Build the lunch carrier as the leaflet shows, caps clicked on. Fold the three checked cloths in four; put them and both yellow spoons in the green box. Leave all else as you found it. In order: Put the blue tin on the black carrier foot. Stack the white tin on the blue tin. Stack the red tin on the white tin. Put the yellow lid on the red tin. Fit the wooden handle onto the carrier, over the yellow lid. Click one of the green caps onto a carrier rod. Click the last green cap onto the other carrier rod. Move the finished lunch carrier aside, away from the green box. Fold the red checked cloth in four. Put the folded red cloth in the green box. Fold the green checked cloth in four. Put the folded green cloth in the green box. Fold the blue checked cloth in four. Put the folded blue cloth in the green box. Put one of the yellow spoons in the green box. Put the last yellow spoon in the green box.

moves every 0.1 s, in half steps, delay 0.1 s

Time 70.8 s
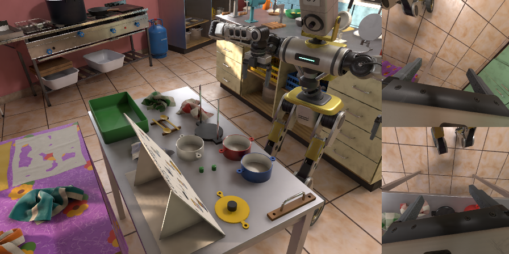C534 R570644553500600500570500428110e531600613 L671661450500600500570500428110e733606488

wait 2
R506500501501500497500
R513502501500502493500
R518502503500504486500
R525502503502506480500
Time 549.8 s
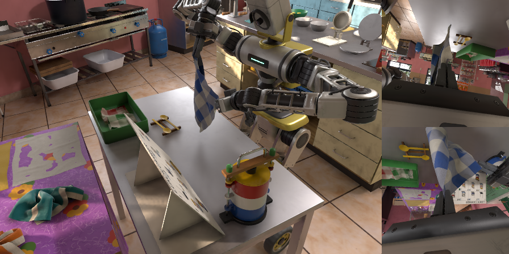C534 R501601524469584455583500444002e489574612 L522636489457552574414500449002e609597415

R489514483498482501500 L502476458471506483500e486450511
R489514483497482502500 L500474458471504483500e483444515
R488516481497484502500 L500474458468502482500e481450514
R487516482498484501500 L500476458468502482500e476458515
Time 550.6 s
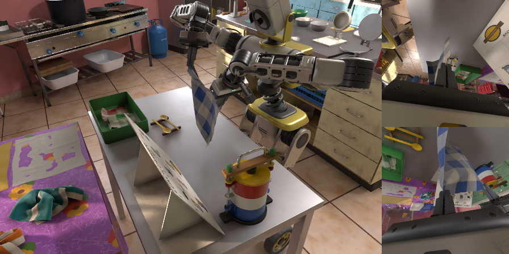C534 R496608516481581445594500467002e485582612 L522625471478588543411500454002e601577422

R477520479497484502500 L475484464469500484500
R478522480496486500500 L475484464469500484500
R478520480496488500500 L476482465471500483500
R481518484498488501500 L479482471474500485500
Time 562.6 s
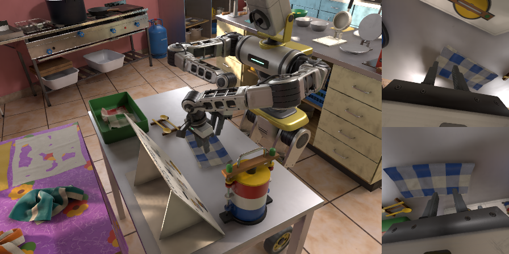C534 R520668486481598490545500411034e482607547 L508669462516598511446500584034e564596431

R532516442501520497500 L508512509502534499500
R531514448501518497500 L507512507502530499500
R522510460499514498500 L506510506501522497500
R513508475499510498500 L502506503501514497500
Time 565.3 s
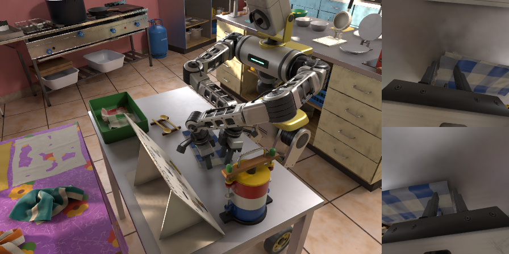C534 R528689468480598499531505405034e499619527 L511689464518598512469494595041e562607431

R498506501
R498506501
R499506498500500500494
hold
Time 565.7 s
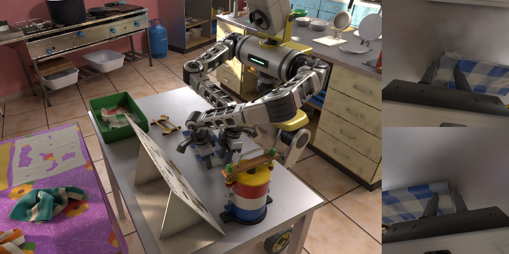C534 R528690468480598499531505405034e499620527 L511689464518598512469494595041e562607431

R500502500
R500504500
R500504500500500500495
hold
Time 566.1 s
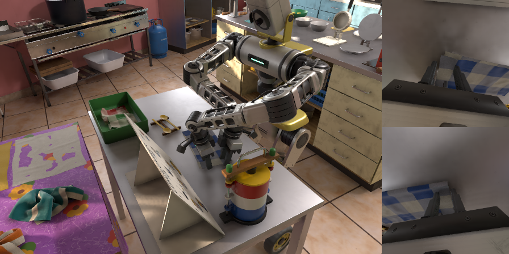C534 R527690468480598499531505405028e499620527 L511689464518598512469494595041e562606431

R500506500500500500490
R500506500500500500490
R500506500500500500504
hold
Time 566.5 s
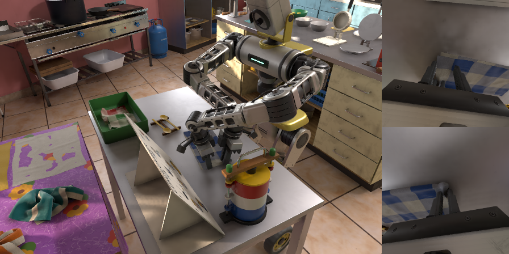C534 R527690468480598498531505405013e499620527 L511689464518598512469494595041e562606431

R499506503500500500491
R499506503500500500491
R500506500502500499504
hold
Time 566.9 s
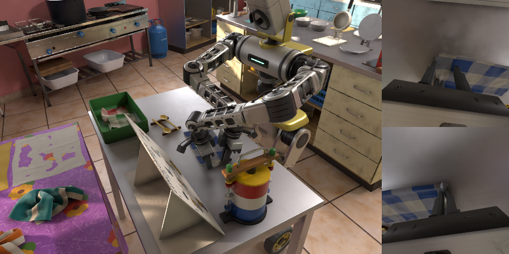C534 R527690468480598498531505405007e499620527 L511689464518598512469494595041e562607431

R500506500500500500496
hold
R498506501500500500496
hold
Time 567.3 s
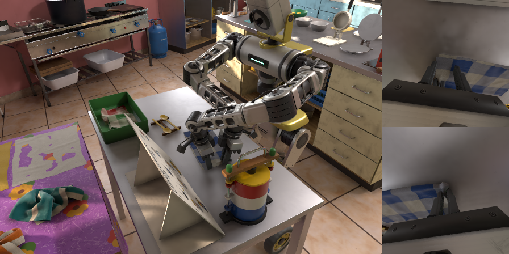C534 R527690468480598499531505405011e500620527 L511689464518598512469494595041e562607431

hold
R500506500500500500503
R500506500500500500495
hold
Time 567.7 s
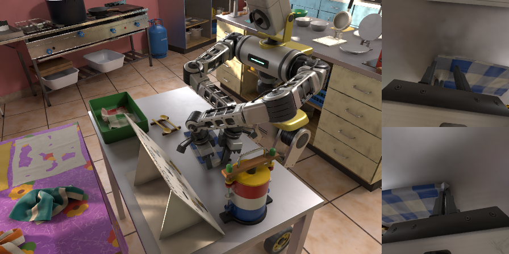C534 R527690468480598499531505405005e499620527 L511689464518598512469494595041e562607431

hold
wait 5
L501498497
R500502500 L501496494
R500496500 L502496492
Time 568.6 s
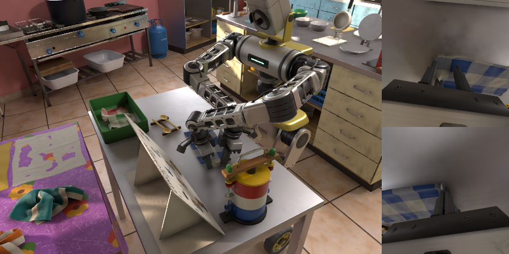C534 R527690468480598499531505405002e499620527 L511688464518598512469494595041e562606430

R500492500 L504496491
R500488500 L504498491
R500486500 L502502492
R498490501 L503506493
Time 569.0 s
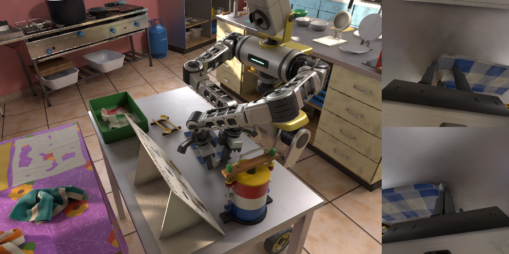C534 R527688468480598499531505405002e499619527 L512688462518598512469494595041e563606430

R498494501 L502506496
R500496500 L501504497
hold
hold
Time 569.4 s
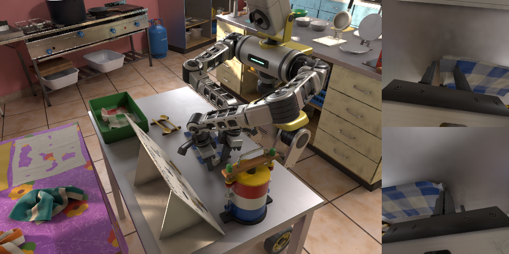C534 R527687468480598499531505405002e499618528 L512689461518598512469494595041e563607429

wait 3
L501504502
L501506502
L501508502
L501504502500500500494
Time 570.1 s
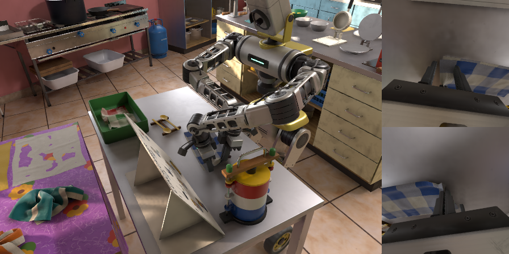C534 R527687468480598499531505405002e499618527 L512690461518598512469494595041e563607429

L499502503
L499500506500500500492
L499500506
L499500506500500500490
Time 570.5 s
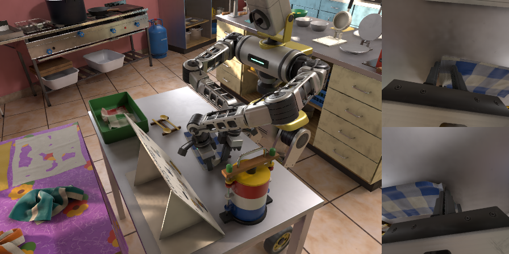C534 R527687468480598499531505405002e499618527 L512690462518598512469494595029e563607429

L498502504500500500490
L499506506500500500497
L499508506
L501508506500500500493
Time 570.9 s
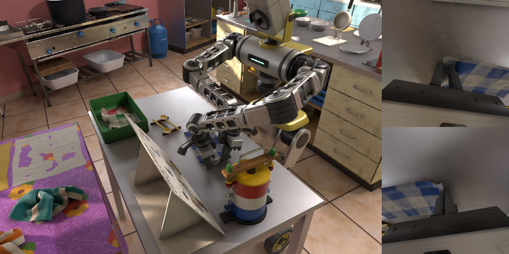C534 R527687468480598499531505405002e499618527 L512690463518598512469494595016e562608430

L501508506
L500508504499500498495
L500506504
L499506503
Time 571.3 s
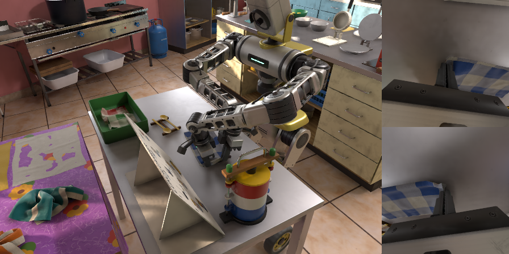C534 R527687468480598499531505405002e499618527 L511690464518598511469495595002e562608430

L501506502
hold
hold
L502502499
R502498499 L502498499
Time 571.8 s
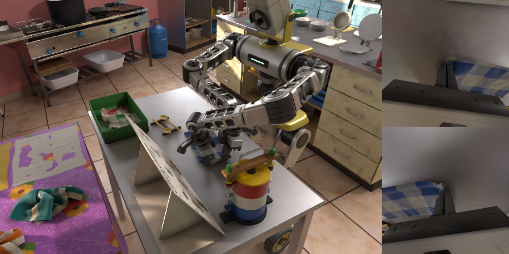C534 R527687468480598499531505405002e499618527 L511690464518598511469495595002e562608431

R501496497 L502492496
R501496494503500501500 L501484494501500502500
R502494492 L504482491503500501500
R505492490503500501500 L504484488503500501500
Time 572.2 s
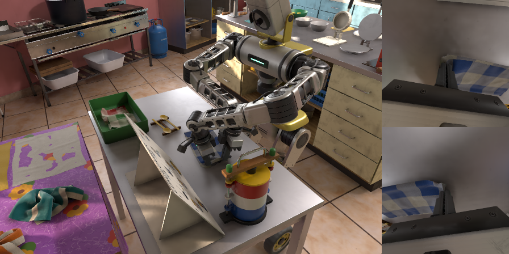C534 R528686467480598500531506405002e500618527 L512688463518598512469494595002e563607430

R504490488503500501500 L505486485504500502500
R503486489503500501500 L504484488
R502478496503500501500 L501480494503500501500
R498472504 L499472503
